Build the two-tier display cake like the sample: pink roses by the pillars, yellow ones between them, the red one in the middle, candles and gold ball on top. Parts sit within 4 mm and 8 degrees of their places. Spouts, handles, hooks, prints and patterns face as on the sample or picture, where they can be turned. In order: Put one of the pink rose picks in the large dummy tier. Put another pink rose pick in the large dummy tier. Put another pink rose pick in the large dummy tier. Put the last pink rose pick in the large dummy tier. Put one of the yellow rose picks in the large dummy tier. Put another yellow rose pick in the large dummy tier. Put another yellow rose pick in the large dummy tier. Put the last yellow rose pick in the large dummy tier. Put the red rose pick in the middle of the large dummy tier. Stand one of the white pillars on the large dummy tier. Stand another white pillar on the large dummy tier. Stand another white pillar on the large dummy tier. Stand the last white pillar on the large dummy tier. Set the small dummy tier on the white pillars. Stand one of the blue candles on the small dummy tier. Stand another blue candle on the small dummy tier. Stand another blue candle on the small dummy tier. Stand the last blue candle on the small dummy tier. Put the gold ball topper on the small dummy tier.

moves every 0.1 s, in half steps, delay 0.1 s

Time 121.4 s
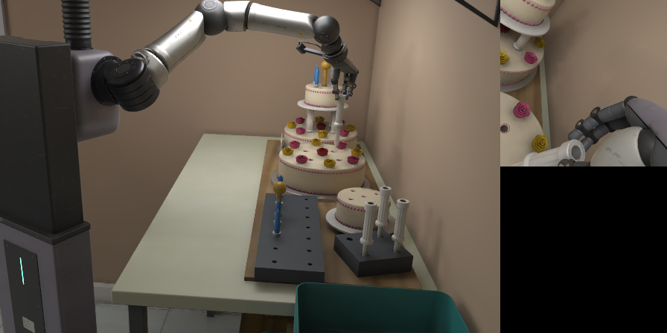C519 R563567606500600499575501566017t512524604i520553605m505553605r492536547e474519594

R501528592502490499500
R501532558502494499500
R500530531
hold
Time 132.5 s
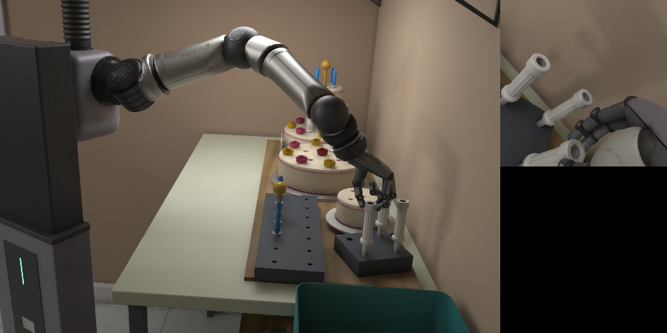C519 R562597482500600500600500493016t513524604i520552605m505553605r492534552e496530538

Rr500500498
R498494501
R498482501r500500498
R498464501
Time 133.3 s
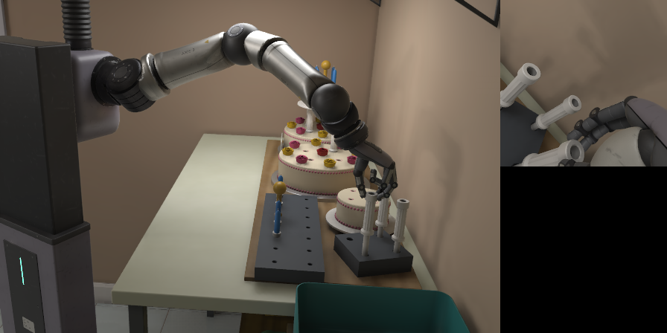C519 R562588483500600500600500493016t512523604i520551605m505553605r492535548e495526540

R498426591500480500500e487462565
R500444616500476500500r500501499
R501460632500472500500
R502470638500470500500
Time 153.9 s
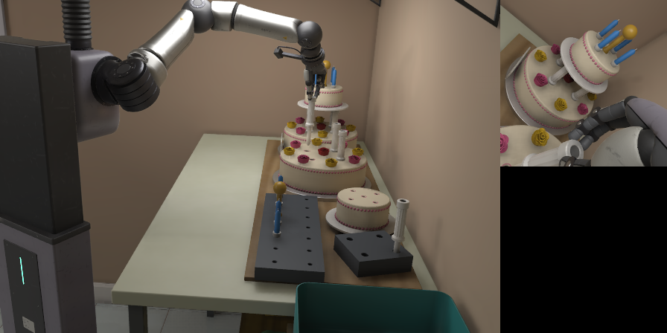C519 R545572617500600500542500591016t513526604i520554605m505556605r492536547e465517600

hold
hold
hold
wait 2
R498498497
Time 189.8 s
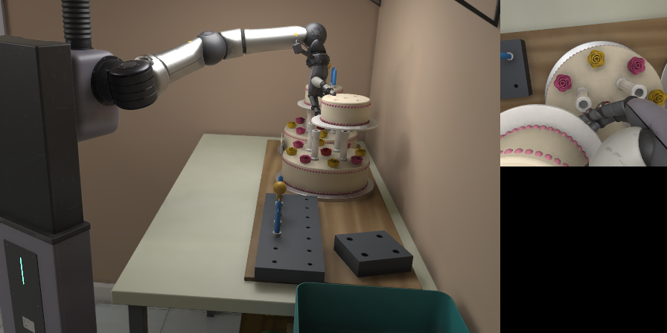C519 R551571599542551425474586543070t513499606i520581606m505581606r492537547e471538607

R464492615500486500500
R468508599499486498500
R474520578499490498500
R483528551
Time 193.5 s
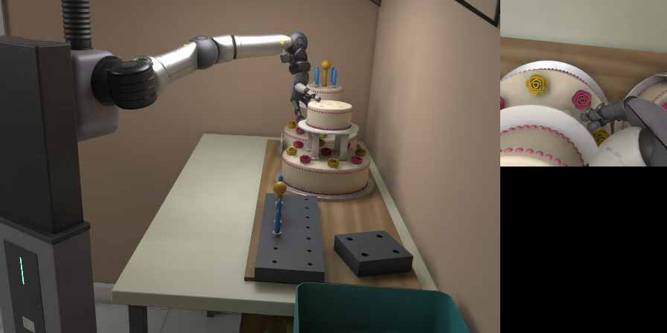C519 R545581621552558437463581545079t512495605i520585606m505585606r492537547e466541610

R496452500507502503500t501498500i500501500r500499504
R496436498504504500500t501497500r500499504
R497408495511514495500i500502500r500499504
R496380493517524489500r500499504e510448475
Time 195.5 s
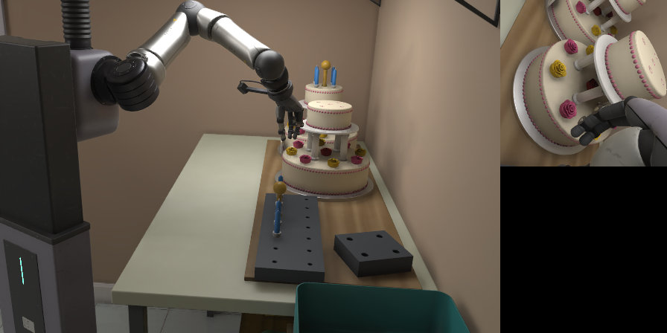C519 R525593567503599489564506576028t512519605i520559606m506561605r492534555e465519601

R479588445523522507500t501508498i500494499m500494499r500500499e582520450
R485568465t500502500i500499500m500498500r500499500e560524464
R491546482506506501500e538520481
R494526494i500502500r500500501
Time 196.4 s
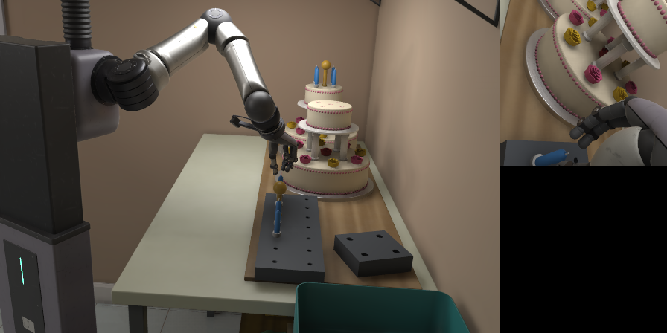C519 R522607559500600500572500570024t512521605i520557605m506557605r492534556e477523594

R499530498t500506500i500496500m500496500
R499540498i500495500m500495500
R500540500t500507500i500495500m500495500
R498528501t500506500i500495500m500495500
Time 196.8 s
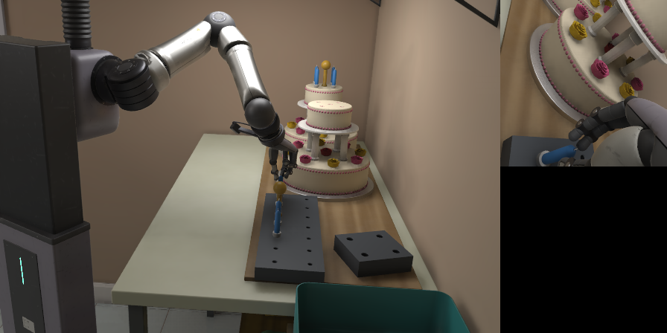C519 R522613559500600500572500570014t513527605i520553605m506553605r492534556e479526593

Rt500506500i500495500m500495500
Rt500506500i500495500m500494500
Rt500501500i500496500m500496500
Rt501506498i499498499m499498499r500500499
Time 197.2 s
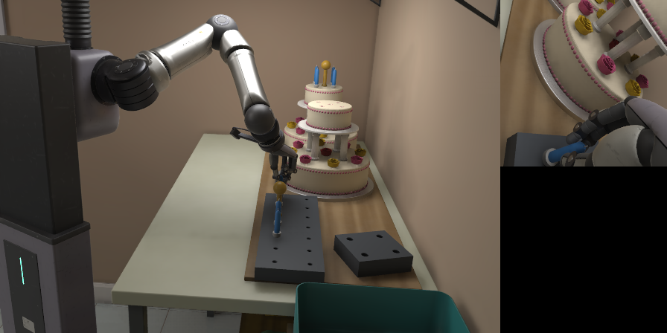C519 R522614559500600500572500570006t512530606i520549606m506549606r492534556e480527593

Rt501512495i499497498m499497497r500500497
Rt502515494i499495498m499495497
Rt501513495i499494498
Ri499493497r500500498
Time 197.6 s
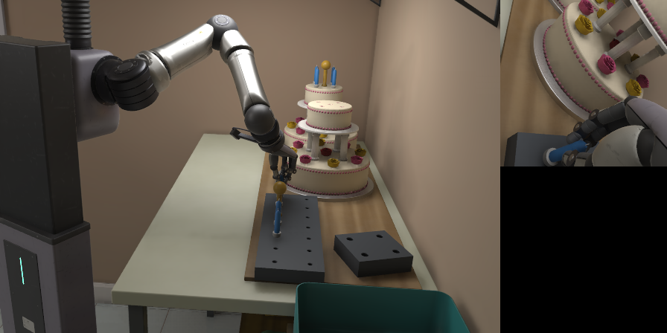C519 R522615559500600500572500570004t513533604i520549606m505549605r492534553e480527593

Rt501511496m500494497r500500498
Rr500500498
hold
Ri498494498r500500498
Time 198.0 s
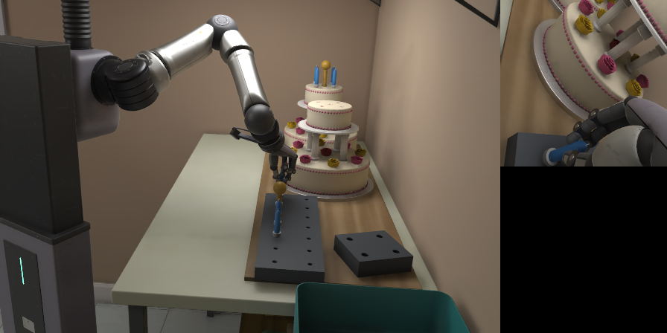C519 R522615559500600500572500570004t513532604i521548605m505549605r492534551e480527593

R498500501
hold
Rr500501498
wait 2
R498484501
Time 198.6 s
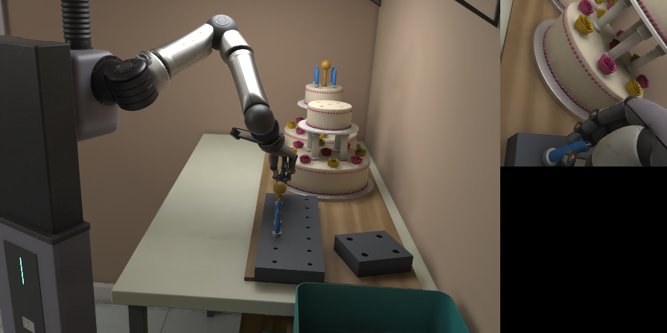C519 R522615559500600500572500570004t513532604i520549605m505549605r492535548e480527593

R498470501r500501499
R498450501
R498434501e471470507
R499412503e460462511
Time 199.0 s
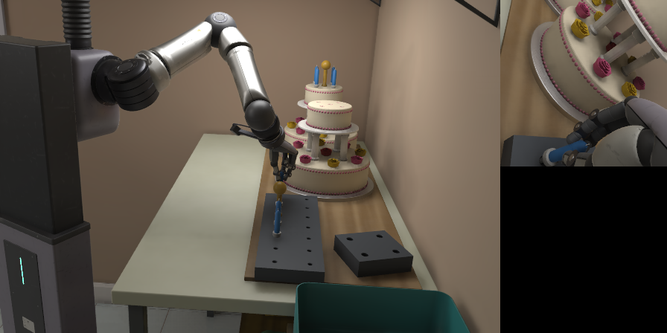C519 R522610559500600500571500570004t513532604i520549605m505549605r492536547e477523594

R500390504e448454512
R506372510e441448511
R512362519e437450509
R520362532e438460511
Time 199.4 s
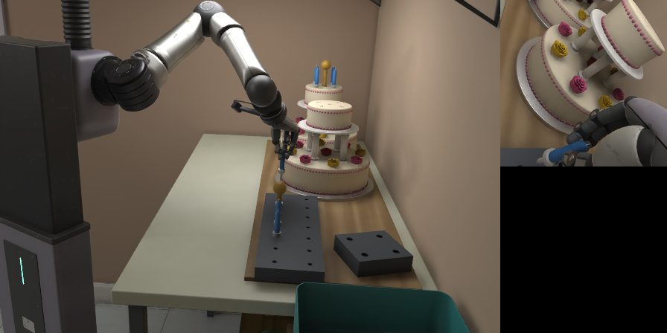C519 R523592560500600500571500570004t513532604i520549605m505549605r492536547e468515596

R531368545e445470511
R544380562e456482513
R553392576e470492512
R563406588e483500511
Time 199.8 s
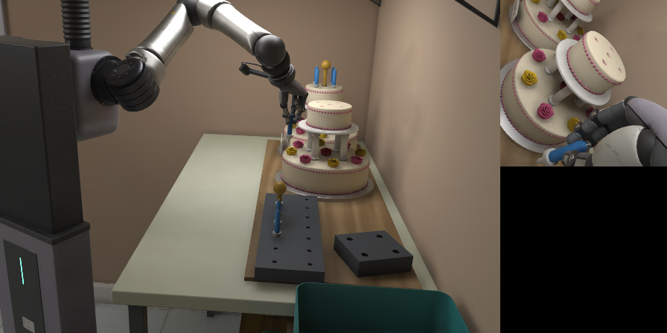C519 R529571568500600500571500570004t513532604i520549605m505549605r492536547e460512598

R568418596e497508507
R573430603e510512505
R576438608t500511496i499493498e522516500
R577446610e534520497
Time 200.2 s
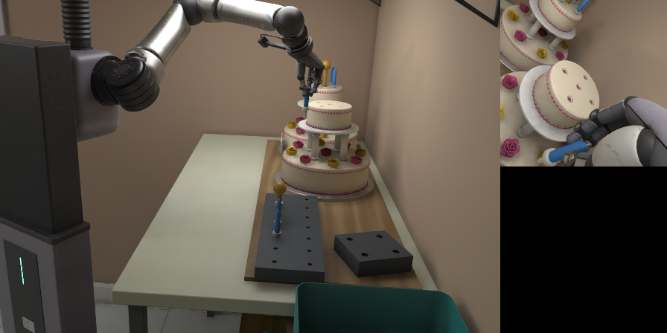C519 R540558583500600499571501570004t513532604i520549605m505549605r492536547e461513599

R578452612e542524492
R579460613e554526485
R578468612502498499500e563532476
R571484602e567536474
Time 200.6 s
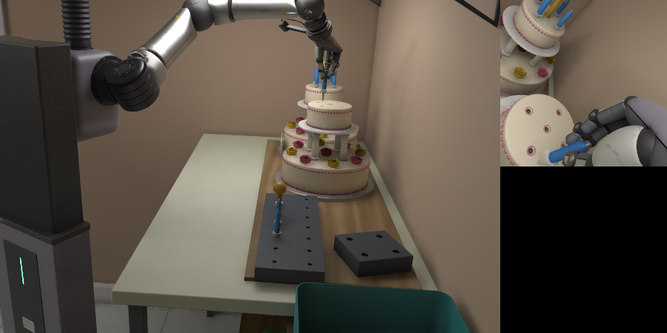C519 R554551601499600499571501570004t512532604i520548605m505549605r492536547e469517597

R561502585
R542520559
R523528533
R509522514
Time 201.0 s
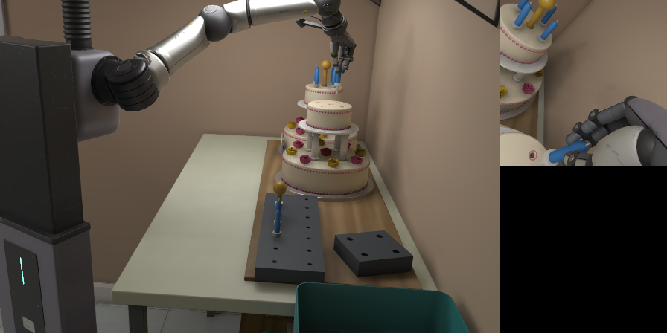C519 R564551614499600499571501571004t512532604i520548605m505549605r492536547e477523594

R500512504
hold
hold
hold
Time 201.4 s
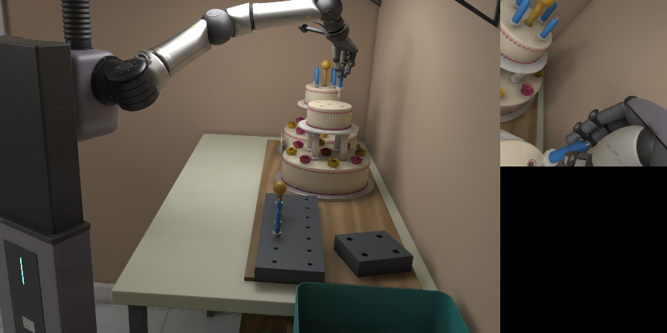C519 R564554616500600500571500571004t512532604i520548605m505549605r492536547e477524594

hold
hold
Rt501511496i498493497
R496496498
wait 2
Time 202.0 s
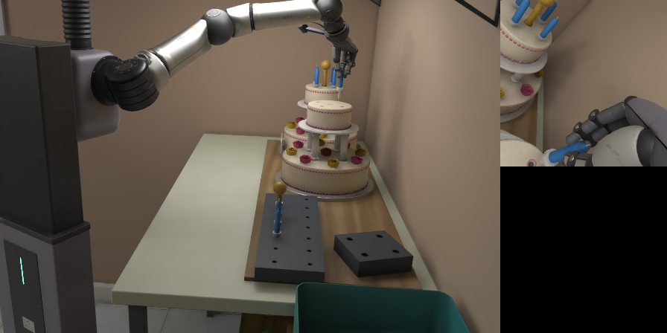C519 R564554615500600500571500571004t512532604i520548605m505549605r492536547e477523594

hold
R494508499501500497500
R492516498
R492522498
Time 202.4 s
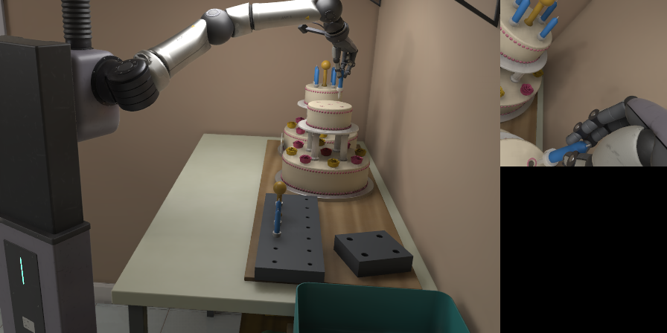C519 R564555615501600500571499571004t512532604i520548605m505549605r492536547e476523595

R493522497502500499500
hold
R496508498
hold
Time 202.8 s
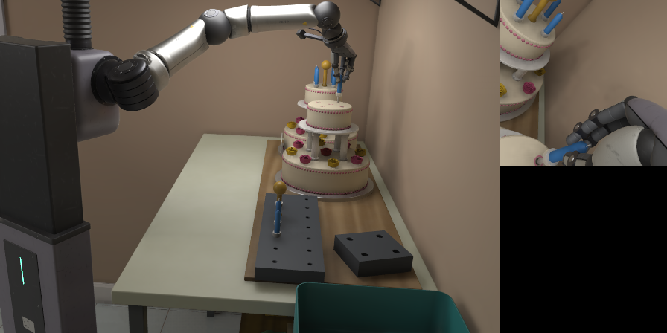C519 R564558615501600501571498571004t512532604i520548605m505549605r492536547e475524596

hold
hold
hold
R497508499
R496518498
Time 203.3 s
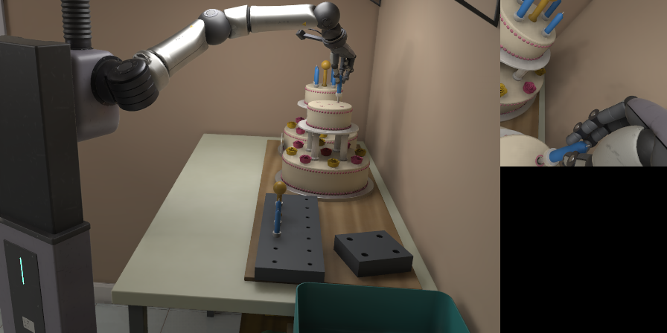C519 R564558615501600501571498570004t512532604i520548605m505549605r492536547e475524596

R496524498
R499528498
R500526500
R500522500
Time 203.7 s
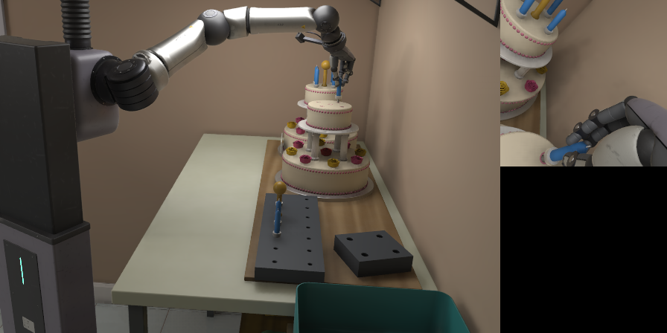C519 R563561615501600501571498571004t512532604i520548605m505549605r492536547e475525597

hold
hold
R498506501
hold
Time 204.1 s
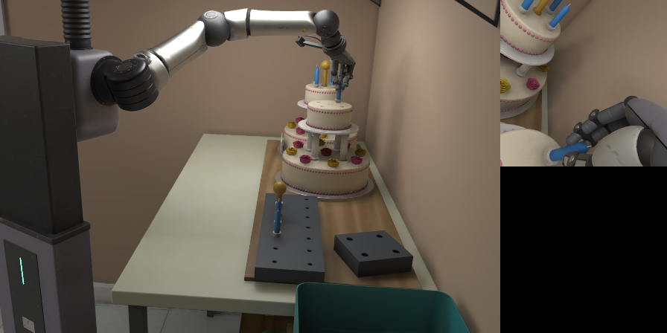C519 R563563615501600501571498570004t512532604i520548605m505549605r492536547e475525597

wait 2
R497504499t501506498i499497499m500497499
Rt501500500i500499500m500499500
R497502499t500498500i500501500m500502500e499508506
R497498499t500497500i500503500m500503500
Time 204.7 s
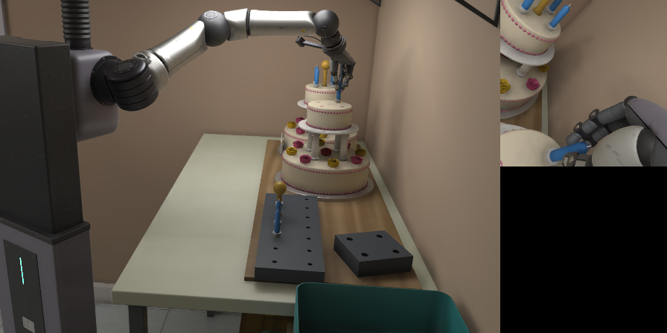C519 R563563615501600501571498571006t512531604i520548605m505549605r492536547e475525598

R497496499t500496500i500504500m500504500
R497490499t500492500i500508500m500508500r500499502
R497476499t501493500i500508500r500499504
R496458498i500504500m500504500r500499504
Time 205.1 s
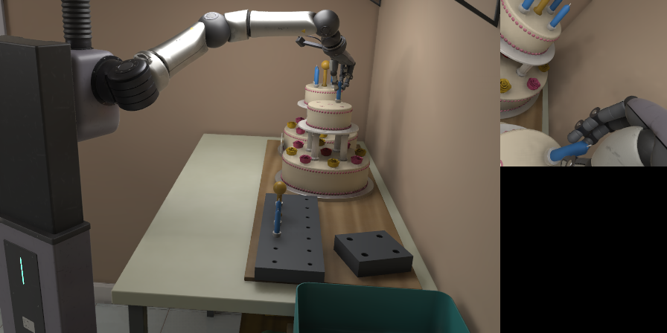C519 R563562615501600501571499571018t512525604i520554605m505555605r492535548e475525598

R494430494r500499505
R489410486r500499504
R470424457500502500500r500499504e479462490
R451456422500504500500e459462507
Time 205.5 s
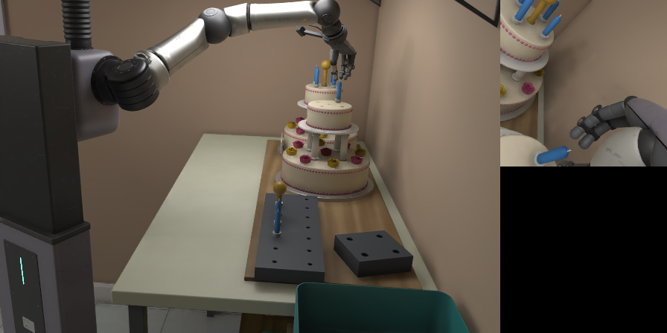C519 R563552614501600501571499571023t512522604i520557605m505557605r492534554e474520595

R436500399500506500500e445468521
R429532391500506500500e446474523
R428554390498506501500e452482518
R430566390498506501500e464488514
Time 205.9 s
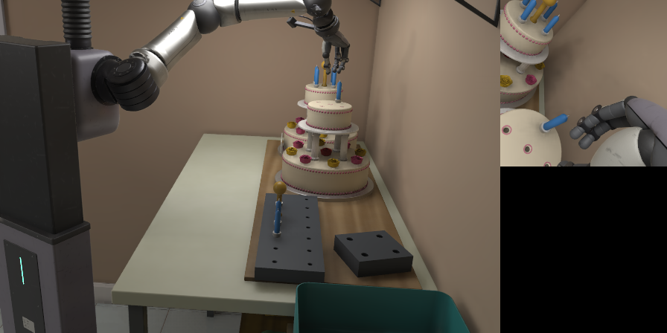C519 R553551598501600501573498568023t512522604i520557605m505557605r492533555e466516598

R431574392498506501500e477492508
R433576394498506501500e488494503
R433578398498506501500e496494498
R433580398498506501500e506496491
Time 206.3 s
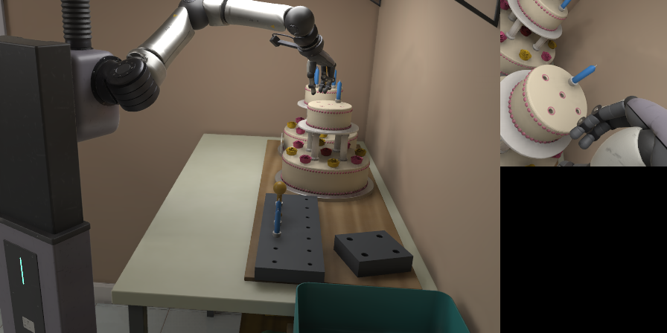C519 R543563580501600501575498566023t512522604i520557605m505557605r492533555e462514599

R436582399498506501500e518498487
R436584399498506501500e530502481
R438586402498506501500
R440590405499506503500
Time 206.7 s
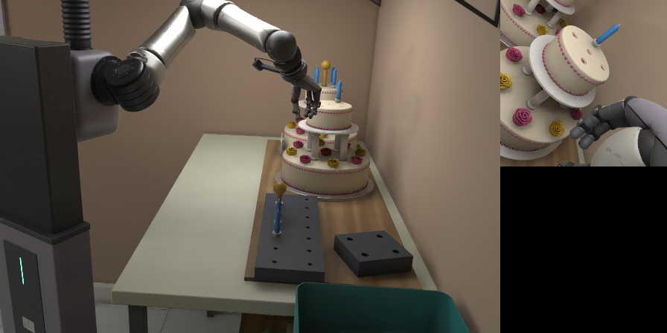C519 R532577564501600501578499563023t512522604i520557605m505557605r492533555e466514596

R444596412e559514463
R450602421498504501500e566524458
R459602439498504501500e565532461
R470596457e558534465
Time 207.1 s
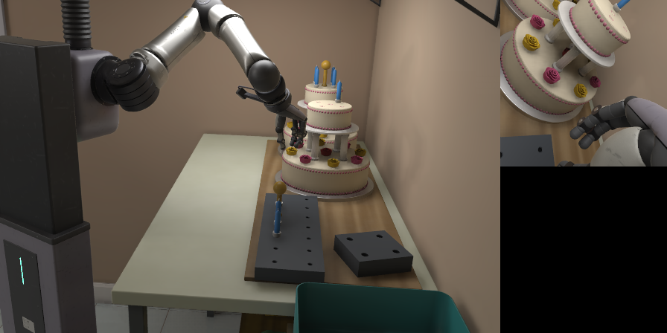C519 R524593550500600500579500561023t512522604i520557605m505557605r492533555e476517589

R482578476e546532476
R490558488
R495534496
hold
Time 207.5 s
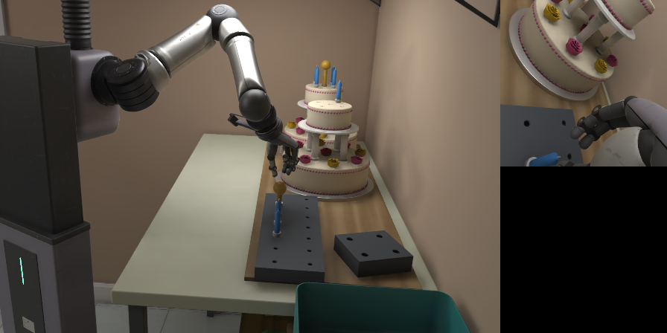C519 R521606545500600500580500560023t512522604i520557605m505557605r492533555e482521586

hold
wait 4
R499498503
hold
hold
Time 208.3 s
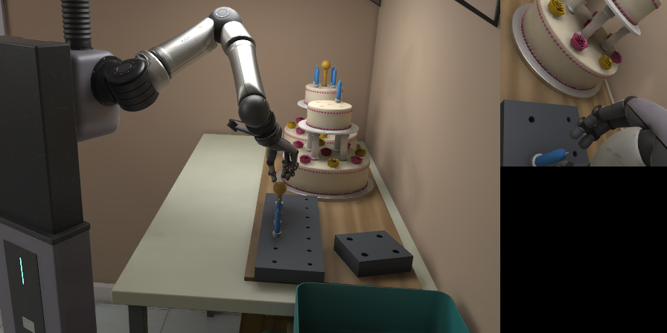C519 R521607545500600500580500560023t512522604i520557605m505557605r492533555e483522586

hold
R498500501
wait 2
R497514499
R497530499t500504500i500498500m501497500
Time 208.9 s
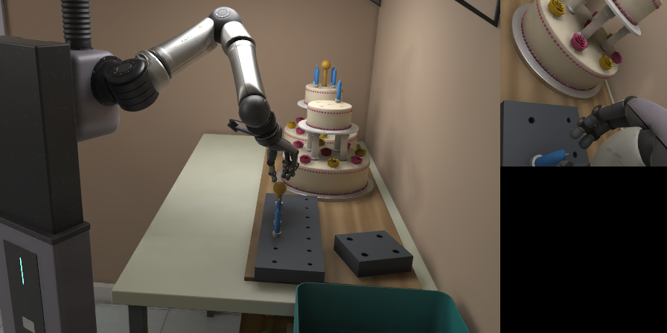C519 R521608546500600500580500560023t512522604i520557605m505557605r492533555e483522586

R499540498t500505500i500497500
R499540498i500497500m500496500
R498528501t500504500i500497500m500496500
Rt500504500i500497500
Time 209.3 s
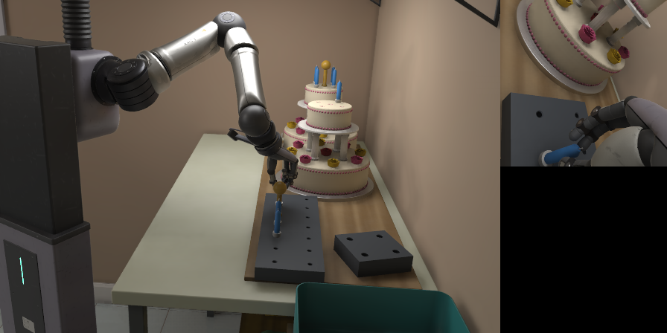C519 R521614545500600500580500560015t513527604i520554605m505553605r492533555e486525584

R498504501t500504500i500497500m500496500
Rt500504500i500496500m500496500
Rt500504500m500496500
Rt500499500i500496500m500501500
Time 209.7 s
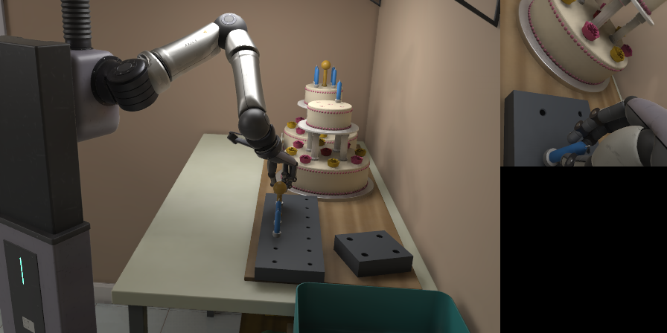C519 R521615545500600500580500560007t513530605i520550605m506550605r492533555e486525584

Ri500496500
Rt500503499i499500500m500499500
Rt501509497i499500499m500496499r500500499
Rt501510497i499500499r500500497
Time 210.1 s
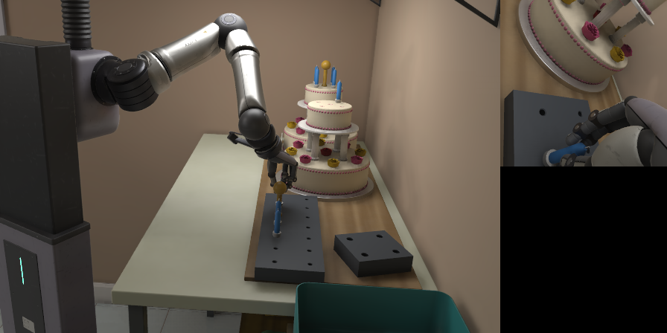C519 R521615545500600500580500560007t513530604i520549605m506550605r492533555e486525584

R498492501t501507498i500498499
R498478501t500507498i500496499m499496498
R497462502t500507498m499495498r500500498
R499446506i499496499r500500498
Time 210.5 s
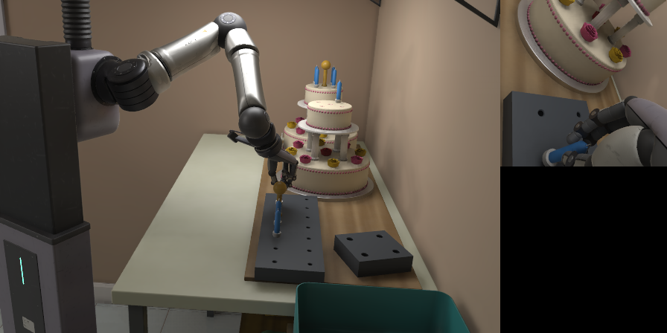C519 R521612545500600500580500560005t513532604i520549605m505549605r492534552e485524584

R505432518500498500500t500508498r500500498e464472525
R513418539500494500500i499497499r500500498e450468537
R522406562500488500500e436466545
R530400581500486500500r500501498e429466545
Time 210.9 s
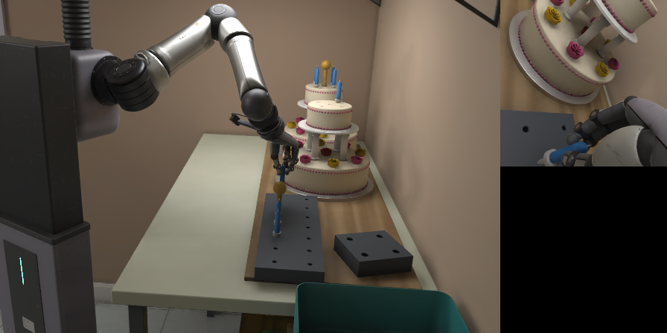C519 R523600550500600500578500562005t513532604i520549605m505549605r492534550e478519590

R533398590500484500500e430470542
R536400593500484500500e434476537
R538400597500482500500e441482530
R539402599502482499500r500501499e450486522
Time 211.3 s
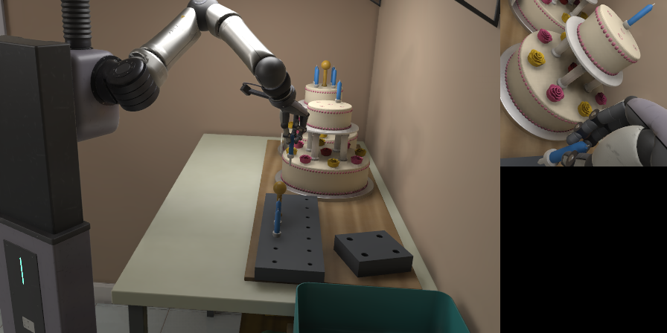C519 R529584565500600500572501569005t513532604i520549605m505549605r492535548e466514596

R537404600502482499500e459488517
R537404600499482498500e470490512
R537404600499482498500e478492507
R538406601500482500500e489494502
